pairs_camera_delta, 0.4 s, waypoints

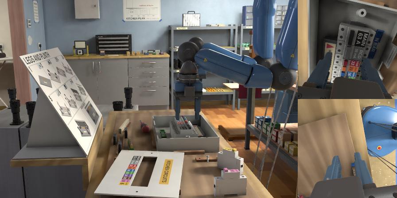R 215 -25 1566, 1 98 21, 100 -1 -3, 29. L 136 60 1189, 1 98 21, -100 2 -6, 59. Base. Camera 414, -1 -98 -20

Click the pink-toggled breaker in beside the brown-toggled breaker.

R: position x=+0 y=+0 z=+0 | L: position x=+26 y=+32 z=-156 rotation rx=-0.4 ry=-0.6 rz=-0.5 | base forward=+0 left=+0 turn_left=+0.0
